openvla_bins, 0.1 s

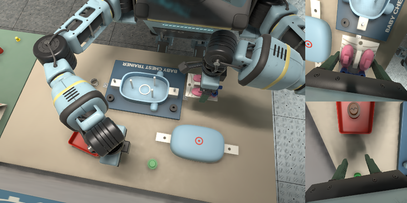R -109 162 668, 1 38 92, 18 -91 37, 52. L 176 -51 697, 3 38 92, 17 -91 37, 90. Base. Camera 741, -2 -38 -92

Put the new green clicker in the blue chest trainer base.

146 134 125 127 128 128 121 128 128 128 128 128 128 204 128 128 128
